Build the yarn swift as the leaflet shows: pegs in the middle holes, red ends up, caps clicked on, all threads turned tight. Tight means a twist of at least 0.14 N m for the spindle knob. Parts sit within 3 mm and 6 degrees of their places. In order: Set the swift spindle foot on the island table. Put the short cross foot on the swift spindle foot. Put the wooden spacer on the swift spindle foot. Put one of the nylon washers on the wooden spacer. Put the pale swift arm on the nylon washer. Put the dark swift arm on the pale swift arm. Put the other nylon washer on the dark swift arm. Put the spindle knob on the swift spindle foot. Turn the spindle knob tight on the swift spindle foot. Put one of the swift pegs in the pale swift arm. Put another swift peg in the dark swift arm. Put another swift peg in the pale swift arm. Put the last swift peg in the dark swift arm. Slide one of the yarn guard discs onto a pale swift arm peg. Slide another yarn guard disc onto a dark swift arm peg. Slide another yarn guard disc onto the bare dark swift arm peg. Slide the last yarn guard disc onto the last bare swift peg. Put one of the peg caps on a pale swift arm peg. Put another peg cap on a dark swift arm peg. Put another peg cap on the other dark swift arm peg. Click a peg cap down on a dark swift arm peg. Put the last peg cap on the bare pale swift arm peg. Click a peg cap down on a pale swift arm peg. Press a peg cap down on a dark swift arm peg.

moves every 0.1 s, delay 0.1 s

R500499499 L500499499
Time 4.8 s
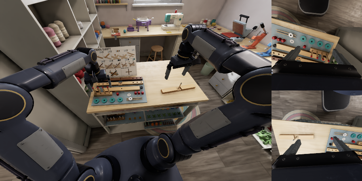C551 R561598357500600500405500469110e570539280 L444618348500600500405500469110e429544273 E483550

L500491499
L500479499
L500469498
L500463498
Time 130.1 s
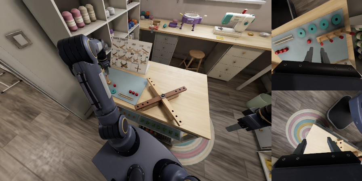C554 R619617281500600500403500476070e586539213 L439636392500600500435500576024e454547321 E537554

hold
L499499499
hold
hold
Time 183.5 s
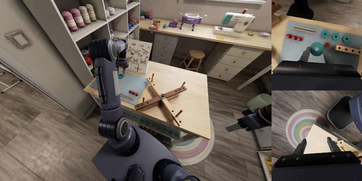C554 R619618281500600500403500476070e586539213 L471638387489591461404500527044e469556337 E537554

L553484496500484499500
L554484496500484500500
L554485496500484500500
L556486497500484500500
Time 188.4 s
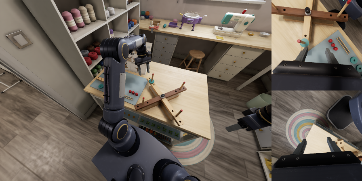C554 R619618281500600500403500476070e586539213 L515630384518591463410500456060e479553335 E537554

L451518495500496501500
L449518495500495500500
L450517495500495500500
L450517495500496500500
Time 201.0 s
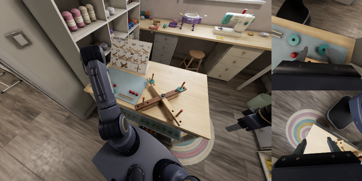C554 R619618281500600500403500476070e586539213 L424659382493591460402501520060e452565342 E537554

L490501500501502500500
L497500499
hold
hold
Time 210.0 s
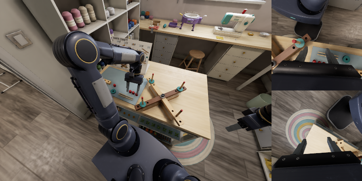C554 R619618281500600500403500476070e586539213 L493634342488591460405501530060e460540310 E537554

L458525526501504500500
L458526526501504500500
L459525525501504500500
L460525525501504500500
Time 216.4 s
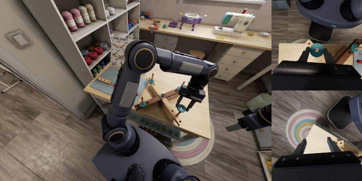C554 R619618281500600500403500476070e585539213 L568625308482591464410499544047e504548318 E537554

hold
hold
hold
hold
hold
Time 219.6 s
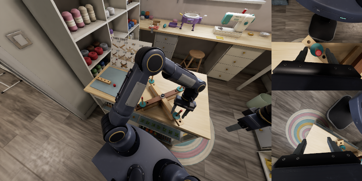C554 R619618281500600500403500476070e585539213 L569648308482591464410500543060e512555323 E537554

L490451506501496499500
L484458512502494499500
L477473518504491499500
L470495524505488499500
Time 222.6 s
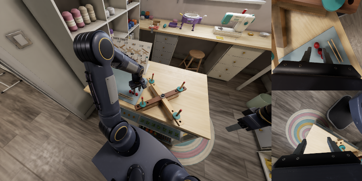C554 R619618281500600500403500476070e586539213 L502657361500600500412500452036e470542317 E537554

L499520499
L499519499
L499515499
L499511499501500499464
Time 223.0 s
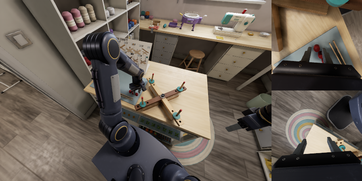C554 R619618281500600500403500476070e586539213 L502665361499600500412499453036e474544322 E537554

L500506500
L500503500500500500500
hold
hold
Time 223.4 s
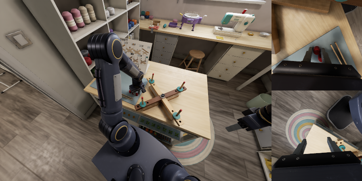C554 R619618281500600500403500476070e586539213 L503669361500600500412500453023e476546324 E537554

hold
hold
L500486499
L502472497
L512465488
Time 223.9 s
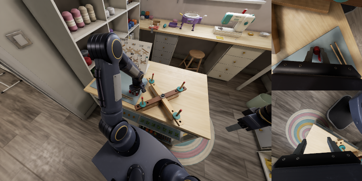C554 R619618281500600500403500476070e586539213 L503667361500600500412500453023e475545323 E537554

L524464479
L530465474
L534466472
L535469471
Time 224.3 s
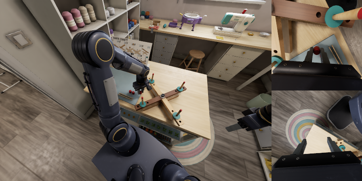C554 R619618281500600500403500476070e586539213 L512651353500600501412500453023e470540313 E537554

L536471470
L537473469
L538474468
L536475469
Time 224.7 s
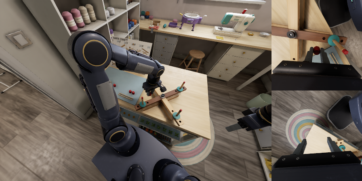C554 R619618281500600500403500476070e586539213 L528638341500600501412500453023e471538308 E537554

L537475469
L538475469
L537475469
L538477468
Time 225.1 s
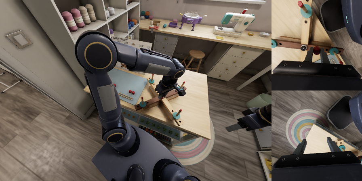C554 R619618281500600500403500476070e586539213 L545627328500600500412500453023e476537306 E537554

L539481467500500500500e527502499
L537485469
L532487473
L523491480
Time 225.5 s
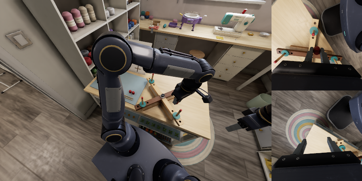C554 R619618281500600500403500476070e585539213 L562619314499600500412500453023e488538305 E537554

L515494487
L507497493
hold
hold
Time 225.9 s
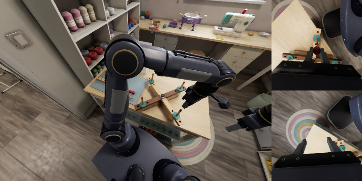C554 R619618281500600500403500476070e585539213 L570616308499600500412499453023e494539303 E537554

hold
hold
L498499500
L498499501
L498499501
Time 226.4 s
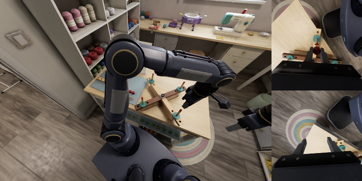C554 R619618281500600500403500476070e585539213 L569616308500600500412500453023e494539303 E537554

hold
hold
L498510499
L497520499
L497522500
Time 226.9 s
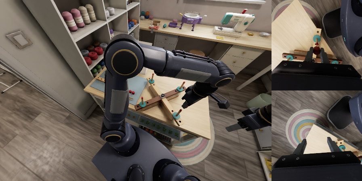C554 R619618281500600500403500476070e585539213 L569618308500600500412500453023e494539303 E537554

L497520500
L498516500
L498512499
L499507499
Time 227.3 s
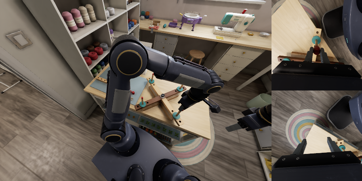C554 R619618281500600500403500476070e585539213 L569627308499600500412500453023e496539304 E537554

L500506499
L501505499
L501504499
L500502499
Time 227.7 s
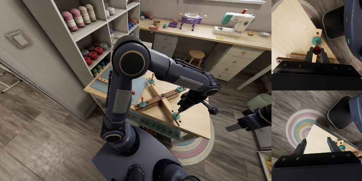C554 R619618281500600500403500476070e585539213 L569630308500600500412500452023e497540304 E537554

hold
hold
L499499499500500500513
hold
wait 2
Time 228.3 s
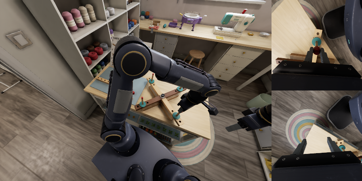C554 R619618281500600500403500476070e585539213 L569631308499600500412500452023e498540304 E537554

hold
hold
hold
hold
L499487500
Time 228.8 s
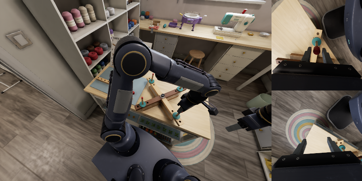C554 R619618281500600500403500476070e585539213 L569631308499600500412500452036e498540304 E537554

L497477502500499499500
L484481511500496499500
L470491522499493499500
L462500529498491499500
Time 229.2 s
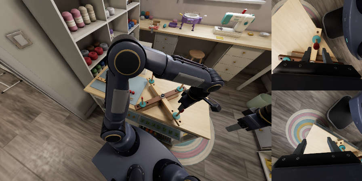C554 R619618281500600500403500476070e585539213 L567624310500600500413500450036e493539304 E537554

L460507530498490499500
L460511530498490499500
L460514530499490498500
L462515529499490498500
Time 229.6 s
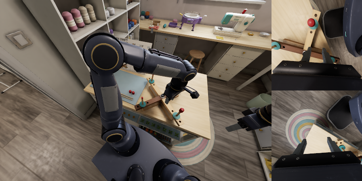C554 R619618281500600500403500476070e586539213 L550627323502600497422500438036e479537306 E537554

L461517530499490499500
L461517529499490499500
L462517528499490499500
L462517528499490499500
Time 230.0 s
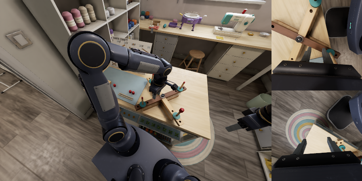C554 R619618281500600500403500476070e586539213 L533634336506600496432501427036e469537306 E537554

L462517529499490499500
L462518530499491498500
L463520528499491498500
L465522527499491499500
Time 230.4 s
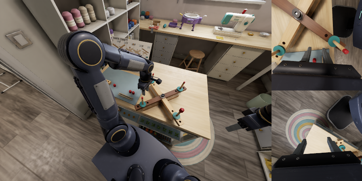C554 R619618281500600500403500476070e586539213 L516642349509599495443501418036e465538307 E537554

L466523526499491499500
L469522524500492499500
L473519520500493499500
L480513514500495499500
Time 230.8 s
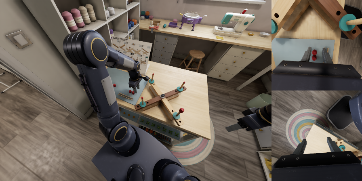C554 R619618281500600500403500476070e586539213 L501652360512599494455500411036e466541313 E537554

L486509510500496499500
L493504505
L498501501
hold
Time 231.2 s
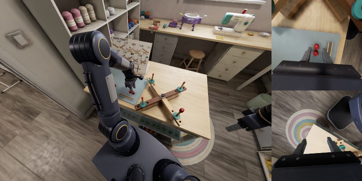C554 R619618281500600500403500476070e586539213 L495657365513599495460500408036e467542317 E537554

hold
hold
hold
L501499499
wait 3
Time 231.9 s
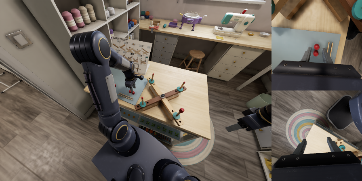C554 R619618281500600500403500476070e586539213 L495657365513599495460500408036e467542317 E537554

L500508498
L500516498
L499519499500501501500
L499519499
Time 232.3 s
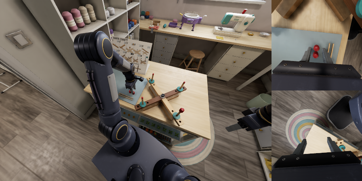C554 R619618281500600500403500476070e586539213 L496662364513599495460500408036e468543320 E537554

L500516499500500500500
L500511499500499500464
L499506499500500500500
L499503499
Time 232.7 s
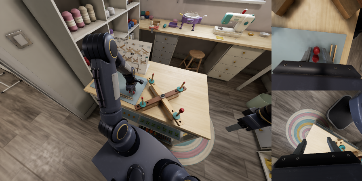C554 R619618281500600500403500476070e586539213 L496668364512599494460500408036e471546325 E537554

hold
hold
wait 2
L500487499
L502473499
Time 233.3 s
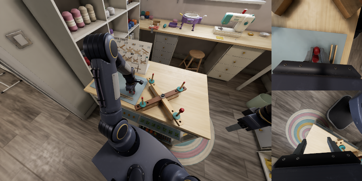C554 R619618281500600500403500476070e586539213 L495668364512599494460500409023e471546325 E537554

L514465499
L528463499
L538465500
L543469499
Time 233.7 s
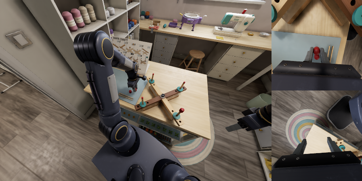C554 R619618281500600500403500476070e586539213 L502655364512599495460500409023e470542317 E537554

L545471498
L546473498
L548475499
L548477499
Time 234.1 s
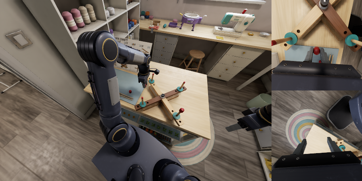C554 R619618281500600500403500476070e586539213 L521642364512599494460500409023e475541315 E537554

L549477498
L549477498
L550478498
L549479499
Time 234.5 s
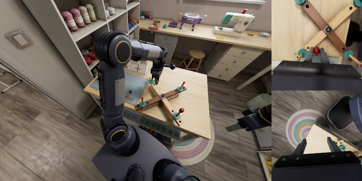C554 R619618281500600500403500476070e586539213 L543632364512599494460500409023e485542317 E537554

L548479499
L548479499
L549482498
L550484498
